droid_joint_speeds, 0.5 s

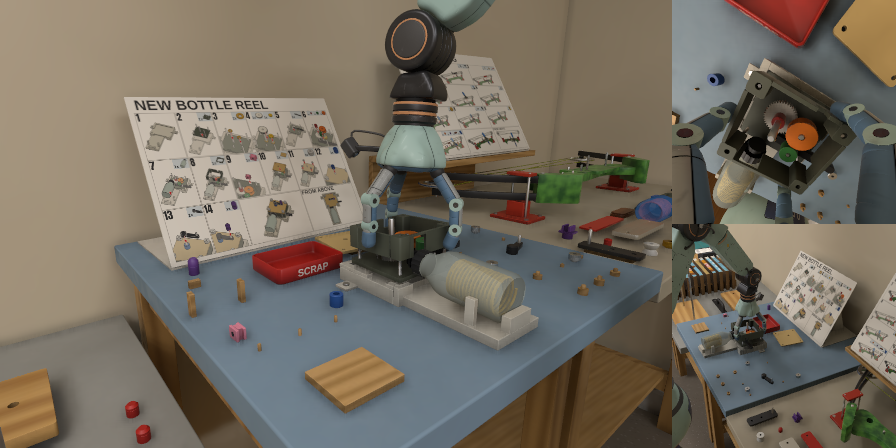R joints -22 19 116 5 37 107, 384 185 71, -2 10 -99, 1 -99 -10, 113, tips 0 -65 147, 57 32 147, -55 32 147. Torso joints 283. Base. Camera -22 610 243, 77 -58 -26, -60 -80 -1

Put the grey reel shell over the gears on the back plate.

[-0.01, 0.01, 0.00, 0.00, -0.01, 0.02, 0.32, 0.000, 0.000, 0.000, 0.000, 0.000, 0.000, 0.000, 0.000, 0.000, 0.000, 0.000, 0.000, 0.000]
